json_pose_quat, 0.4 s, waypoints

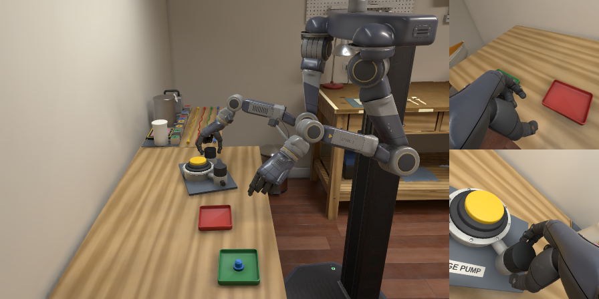R 519 -230 76, 0 0 -100, 99 -14 0, 57, tips 15 11 124, 24 83 126, 6 83 125, -10 40 66, -22 39 59. L 419 253 145, 33 -33 -88, -70 -71 0, 29, tips 15 -16 125, 15 -77 125, 6 -43 75, -10 -40 66, -21 -39 59. Base. Camera 629 1219 692, -11 -92 -39, -99 13 -3
{"right": {"position": [0.519, -0.230, 0.076], "rotation": [0.002, -0.754, -0.657, 0.001], "gripper": 0.057, "thumb": [0.015, 0.011, 0.124], "index": [0.024, 0.083, 0.126], "middle": [0.006, 0.083, 0.125], "ring": [-0.010, 0.040, 0.066], "little": [-0.022, 0.039, 0.059]}, "left": {"position": [0.419, 0.253, 0.145], "rotation": [0.092, 0.897, -0.369, 0.224], "gripper": 0.029, "thumb": [0.015, -0.016, 0.125], "index": [0.015, -0.077, 0.125], "middle": [0.006, -0.043, 0.075], "ring": [-0.010, -0.040, 0.066], "little": [-0.021, -0.039, 0.059]}, "base": [0.000, 0.000, 0.000]}

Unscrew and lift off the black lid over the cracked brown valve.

{"right": {"position": [0.520, -0.228, 0.076], "rotation": [0.003, -0.960, -0.279, 0.003], "thumb": [0.015, 0.010, 0.124], "ring": [-0.010, 0.041, 0.066], "little": [-0.021, 0.039, 0.059]}, "left": {"position": [0.420, 0.253, 0.144], "thumb": [0.015, -0.017, 0.125], "index": [0.015, -0.076, 0.125], "ring": [-0.011, -0.040, 0.066]}}
